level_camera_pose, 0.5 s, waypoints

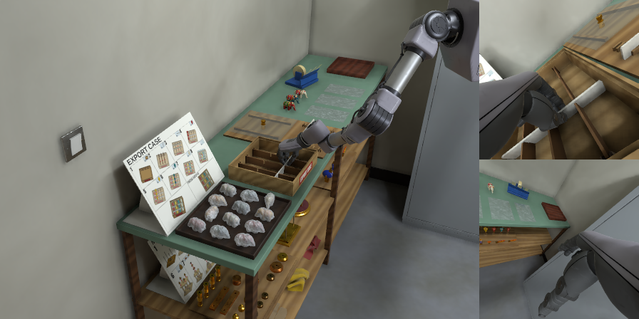R 1021 736 2158, 0 100 0, -23 0 97, 96, tips 15 -12 123, 26 105 124, 5 106 125, -16 106 122, -40 102 103. L 196 1042 1724, -9 99 5, 85 10 -51, 2, tips 15 -37 124, 21 -54 126, 5 -53 125, -12 -42 56, -28 -40 51. Base. Camera 1081, 0 51 86, 100 0 0
R755684789500600500477500597096t500500500i500500500m500500500r500500500l500500500 L549761681491599505585510449002t500500500i500500500m500500500r500500500l500500500 B500500500

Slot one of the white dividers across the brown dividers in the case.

L549758681491599505585511449015t500507499i501492499m500493500r500501505l501503505
